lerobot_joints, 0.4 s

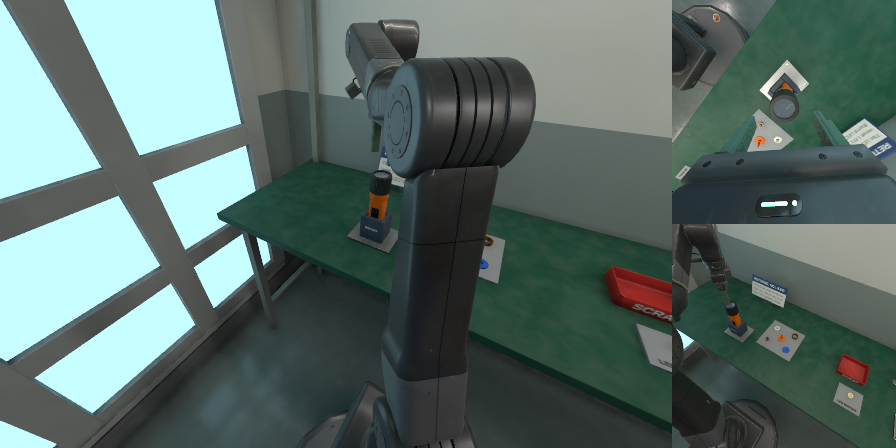R joints -40 26 49 0 105 80, 485 277 270, 0 1 -100, 64 77 0, 82. Torso joints 256. Base. Camera -95 48 512, 67 43 -60, 54 -84 0
{"j1.pos": -40.3, "j2.pos": 25.7, "j3.pos": 48.7, "j4.pos": 0.4, "j5.pos": 105.5, "j6.pos": 80.1, "grip.pos": 75, "t1.pos": 256.4, "forward.pos": 0.0, "left.pos": 0.0, "turn_left.pos": 0.0}

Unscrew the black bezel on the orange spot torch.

{"j1.pos": -40.0, "j2.pos": 25.6, "j3.pos": 53.1, "j4.pos": 0.0, "j5.pos": 101.5, "j6.pos": 96.8, "grip.pos": 75, "t1.pos": 256.5, "forward.pos": -0.1, "left.pos": 0.0, "turn_left.pos": 0.0}
